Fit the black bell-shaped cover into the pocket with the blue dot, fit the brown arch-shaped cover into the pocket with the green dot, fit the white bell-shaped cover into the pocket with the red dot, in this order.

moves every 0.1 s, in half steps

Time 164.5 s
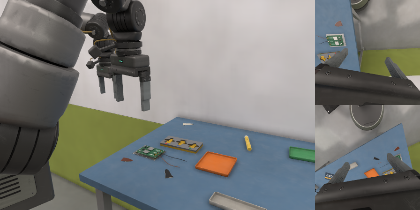C517 R482547410500600500436500577110e491446351 L445567515500600500436500577110e386483507

hold
R500494500 L500494500
R500482500e500482500 L500482500e500482500
R499466498e500464500 L500464500e500464500
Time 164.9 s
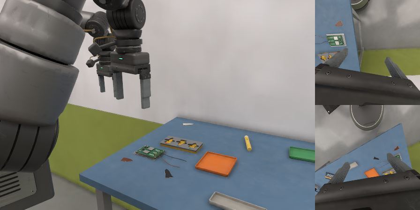C517 R482545410500600500436500577110e491445351 L445565515500600500436500577110e385482506

R499450498e499452498 L499450498e500452500
R499442498e496450495 L499442498e499448498
R500446500e497452497 L499446498e499450498
R500452500e500454500 L500452500e500454500
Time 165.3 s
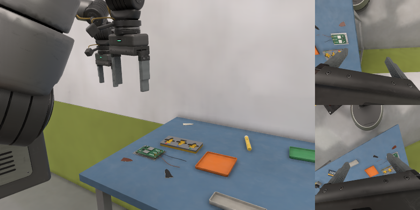C517 R482534410500600500436500577110e490435350 L445554515500600500436500577110e385472506

R500456500e501456502 L500456500e500456500
R501460502e503458503 L500460500e501458502
R500474500e504464507 L500474500e501466504
hold
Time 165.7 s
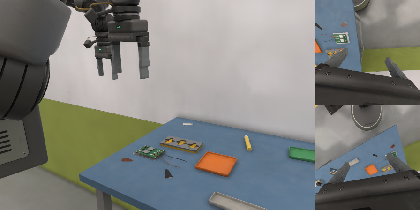C517 R482527410500600500436500577110e491427351 L445547515500600500436500577110e385463506

hold
hold
hold
hold
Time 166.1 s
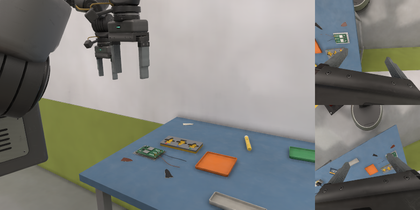C517 R482527410500600500436500577110e491426351 L445547515500600500436500577110e386463507

hold
B501500495
B503500486
B505500473
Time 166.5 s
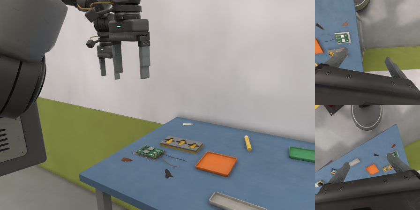C517 R483527408500600500438500578110e491426350 L450547514500600500438500578110e389463507

L506500498 B507500462
B509500452
L505498496 B511499442
R501500496 L503498497 B512499434
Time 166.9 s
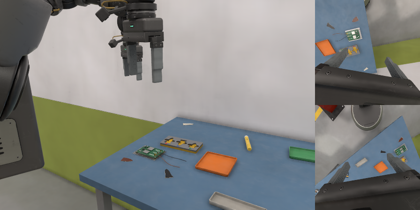C517 R493527397500600500451500587110e491426339 L477547506500600500451500587110e412463509

B513499430
B514499427
B514499425
L499500498 B514499424
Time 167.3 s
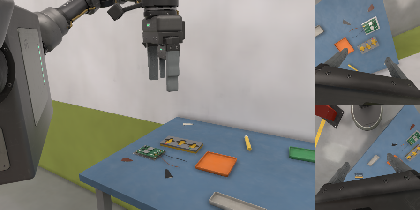C517 R503527377500600500472500596110e488426321 L512547488500600500472500596110e450463505

B514499427
B514499429
B512499436
B511499444
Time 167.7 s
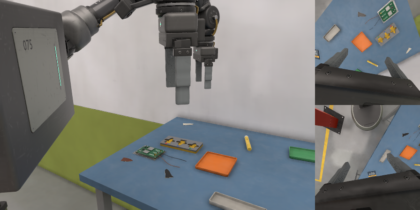C517 R508527357500600500493500600110e481426306 L541547464500600500493500600110e484463493

R498498501 B509499453
L497498503 B507500463
B505500475
L497498505 B503500485
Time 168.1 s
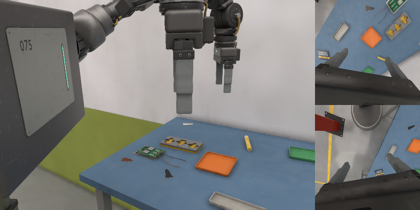C517 R509527348500600500503500600110e477426298 L552547450500600500503500600110e501463484

R499500504 L497500505
hold
hold
hold
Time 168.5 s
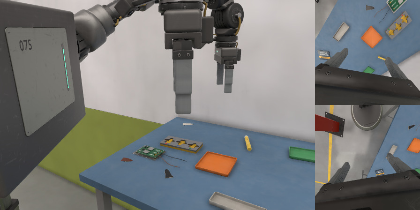C517 R509527348500600500503500600110e476426298 L552547450500600500504500600110e502463484

hold
hold
L494506500502504501460
L484516500504512501460
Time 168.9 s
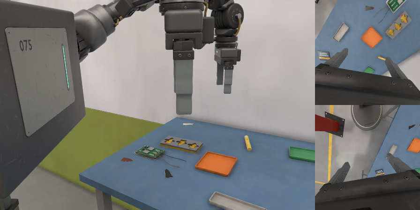C517 R509527348500600500503500600110e476426298 L551548450499600501505499600110e502463484

L471534500511522503460
L458550499516534504460
L444566499521546509500
L431578498526556512500
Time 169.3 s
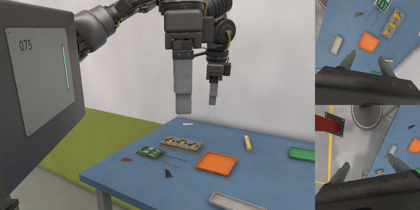C517 R509527348500600500503500600110e476426298 L542559450497599513531488594066e504465482

L423588498528560517500e541522453
L421592499529562521500e550530439
L421596499527560524500e557544428
L420600497526560526500
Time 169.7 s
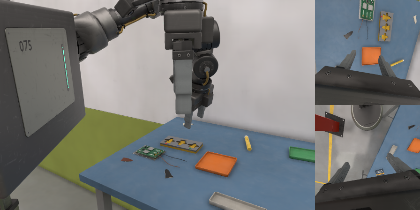C517 R509527348500600500503500600110e476426298 L526578450493594534569480569066e514471471

L420606497525558530500
L423606498525556532500
L427604497524552533500
L435594497521544532500e537608401
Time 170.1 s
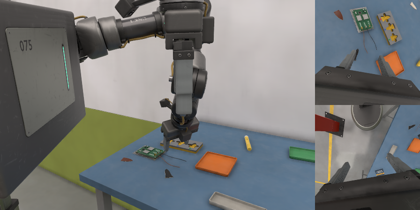C517 R509527348500600500503500600110e476426298 L511599449489584553593490535066e527491452

L448578498516534527500
L462560498512526520500
L477538500505514511500
L490520501504506505500
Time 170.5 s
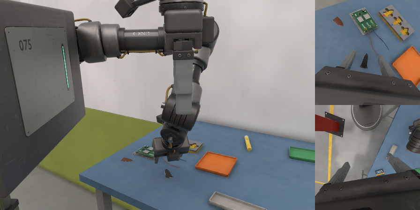C517 R509527348500600500503500600110e477426298 L504610449488579560598500520066e530507439

hold
hold
L500500500
hold
hold
L500500500
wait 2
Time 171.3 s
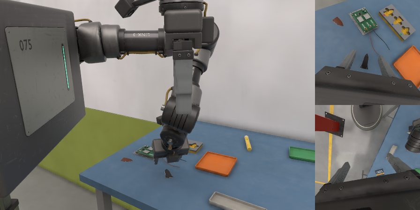C517 R509527348500600500503500600110e477426298 L504611449488578561598500519066e530508439

L501512496498502501483
L504524491498504499466
L505532488499504498500
L506534490500504500500
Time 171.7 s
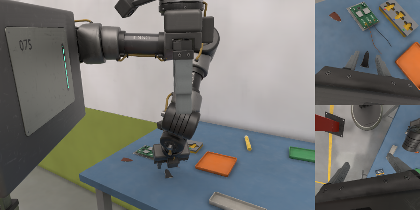C517 R509527348500600500503500600110e477426298 L505615447490579560599500517041e530512437

L502530493
L501522498
L500516500
L500514500
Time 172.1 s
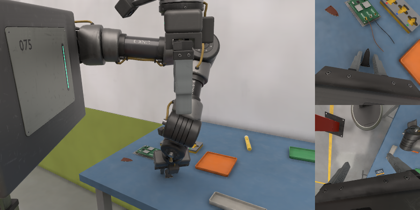C517 R509527348500600500503500600110e477426298 L505620447490579560599500516032e530516436

hold
hold
hold
hold
L498504501500500500484
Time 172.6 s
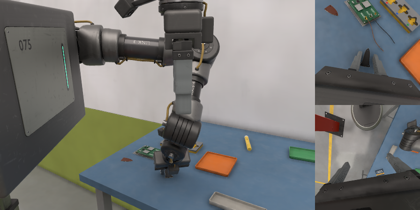C517 R509527348500600500503500600110e477426298 L505620447490579561599500516032e530517436

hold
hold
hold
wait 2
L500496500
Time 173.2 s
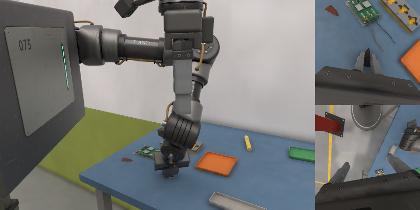C517 R509527348500600500503500600110e477426298 L505620447490579561599500516019e529517435

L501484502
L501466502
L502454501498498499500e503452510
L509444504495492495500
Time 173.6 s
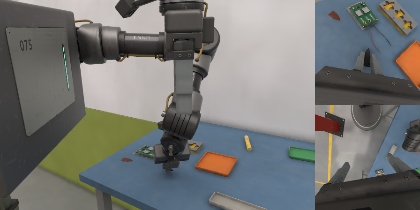C517 R509527348500600500503500600110e476426298 L506613447490580560599499517019e530512437

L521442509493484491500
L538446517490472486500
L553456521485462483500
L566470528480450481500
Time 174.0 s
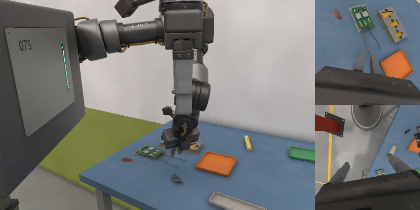C517 R509527348500600500503500600110e476426298 L514603450487585551592492538016e528498450

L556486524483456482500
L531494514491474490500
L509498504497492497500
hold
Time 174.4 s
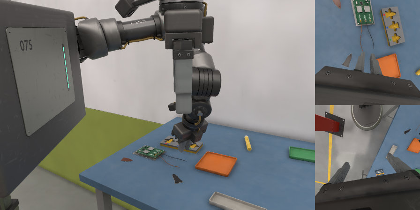C517 R509527348500600500503500600110e476426298 L520602453484589543584489553016e525494462

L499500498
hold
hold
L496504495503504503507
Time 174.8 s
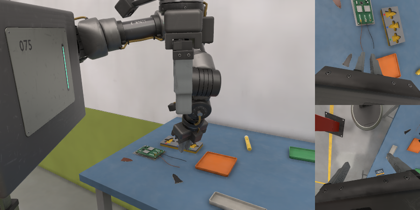C517 R509527348500600500503500600110e476426298 L520602453484589543584489553016e525494462

L489510484504508507525
L481520468509514512500
L476526457512518515529
L472532450513520517500
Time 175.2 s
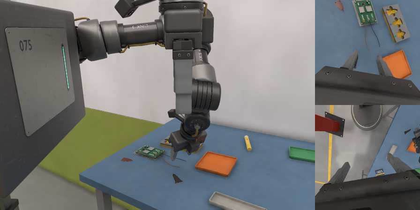C517 R509527348500600500503500600110e476426298 L516606446481584550590494543059e528499451

L470530452513520517511
L477524463510516514500
L485516475507512511500
L493508489504506505500
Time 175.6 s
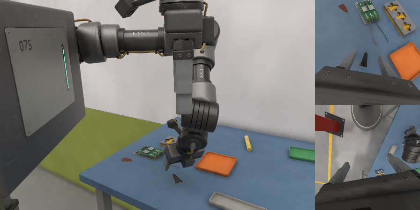C517 R509527348500600500503500600110e476426298 L512611439480579558594500534066e530507437

L497502497
hold
hold
hold
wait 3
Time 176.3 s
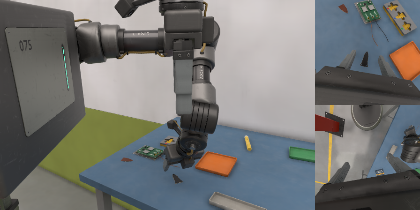C517 R509527348500600500503500600110e476426298 L512611439479579558594500533066e530508436

L500512500500502500482
L500526500500504500466
L499534498
L501534498502504499500
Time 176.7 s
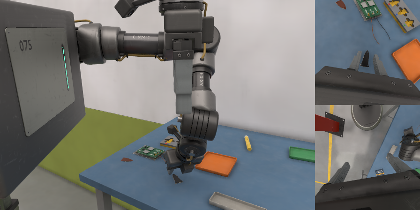C517 R509527348500600500503500600110e476426298 L512616439480579558595500532032e530511434

L499528498
L500522500
L500516500e499510496
L500514500e499506496
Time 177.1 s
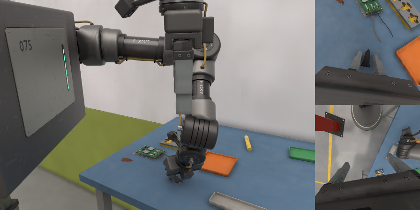C517 R509527348500600500503500600110e476426298 L512620439481578559595500531032e530516432

Le499504498
hold
hold
L500504500498500501484
hold
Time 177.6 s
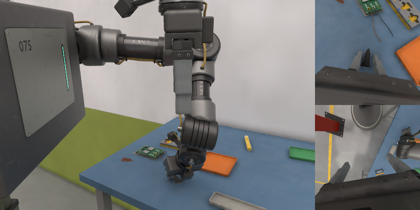C517 R509527348500600500503500600110e476426298 L512620439481578559595500530032e530516432

hold
hold
hold
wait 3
L499496502
